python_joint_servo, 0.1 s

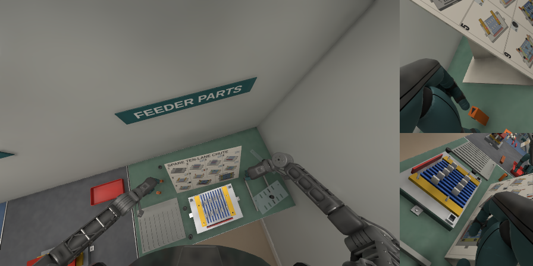R joints -5 52 -32 92 85 -68 -106, 281 -300 137, 0 0 -100, -38 92 0, 21, tips 17 21 106, 17 72 107, 6 44 74, -10 41 66. L joints -36 50 -26 105 17 -13 8, 222 268 96, 1 -1 -100, -82 57 -1, 17, tips 15 -24 124, 15 -69 125, 7 -43 75, -10 -41 66. Torso joints 734. Base. Head 0 69. Camera 216 0 992, 36 0 -93, 0 -100 0
right.servo_j([-0.083, 0.902, -0.554, 1.612, 1.477, -1.185, -1.850])
right.gripper.move(0.021)
right.move_thumb(0.017, 0.021, 0.106)
right.move_index(0.017, 0.072, 0.107)
right.move_middle(0.006, 0.044, 0.074)
right.move_ring(-0.010, 0.041, 0.066)
left.servo_j([-0.626, 0.869, -0.451, 1.839, 0.295, -0.235, 0.143])
left.gripper.move(0.017)
left.move_thumb(0.015, -0.024, 0.124)
left.move_index(0.015, -0.069, 0.125)
left.move_middle(0.007, -0.043, 0.075)
left.move_ring(-0.010, -0.041, 0.066)
torso.move(0.734)
base.move(0.000, 0.000, 0.000)
head.move(0.000, 1.201)

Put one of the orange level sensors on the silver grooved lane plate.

right.servo_j([-0.082, 0.901, -0.555, 1.610, 1.476, -1.184, -1.852])
right.move_ring(-0.010, 0.041, 0.065)
left.servo_j([-0.835, 0.585, -0.195, 1.878, 0.117, -0.285, 0.221])
left.move_index(0.015, -0.070, 0.125)
left.move_middle(0.006, -0.043, 0.075)
left.move_ring(-0.010, -0.041, 0.067)
head.move(0.002, 1.198)
